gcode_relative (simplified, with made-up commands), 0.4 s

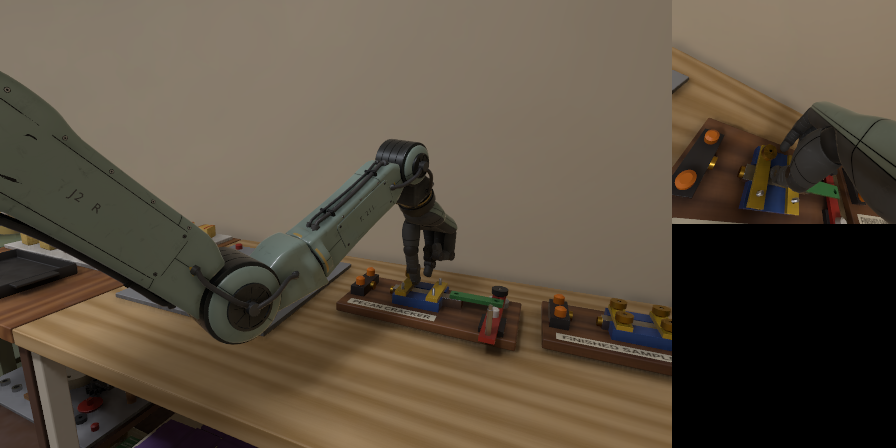R 748 -250 70, 0 0 -100, 96 -27 0, 16, tips 19 32 149, 20 81 150, 8 52 89, -13 48 79. Base. Camera -17 -432 362, 87 43 -24, 44 -90 0

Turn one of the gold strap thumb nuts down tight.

G91 G1 X2.3 Y37.4 Z-0.2 A0.0 B0.0 C0.0 S15.3
M100 (thumb) 1.5 0.9 0.2
M100 (base) -0.1 0.0 0.0
